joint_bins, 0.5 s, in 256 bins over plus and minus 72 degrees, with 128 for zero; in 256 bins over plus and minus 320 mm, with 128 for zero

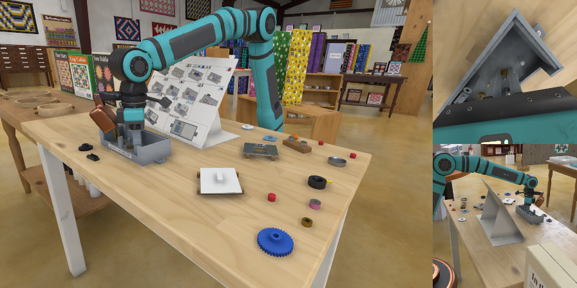R joints 9 18 92 0 70 31, 813 -125 18, 0 0 -100, 64 77 0, 16. Base. Camera 1200 398 277, -78 -52 -36, -56 82 4

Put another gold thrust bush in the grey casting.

128 128 128 128 128 128 71 128 128 128
